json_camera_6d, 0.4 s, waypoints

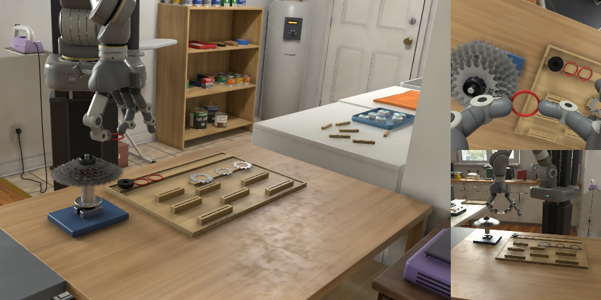R -251 -32 1122, -6 94 33, 44 -27 86, 32, tips 0 -29 158, 30 104 172, 0 26 160, -30 105 171. Base. Camera 529, 7 -94 -32
{"arm": {"position": [-0.251, -0.032, 1.122], "rotation": [-0.895, -0.197, 0.400, 0.442, -0.270, 0.856], "gripper": 0.032, "thumb": [0.000, -0.029, 0.158], "index": [0.030, 0.104, 0.172], "middle": [0.000, 0.026, 0.160], "ring": [-0.030, 0.105, 0.171]}, "base": [0.000, 0.000, 0.000]}

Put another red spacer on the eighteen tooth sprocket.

{"arm": {"position": [-0.289, -0.009, 1.059], "rotation": [-0.691, -0.280, 0.667, 0.720, -0.181, 0.670], "gripper": 0.018, "thumb": [0.000, -0.026, 0.157], "index": [0.030, 0.104, 0.171], "middle": [0.000, 0.023, 0.158], "ring": [-0.030, 0.105, 0.171]}, "base": [0.000, 0.000, 0.000]}
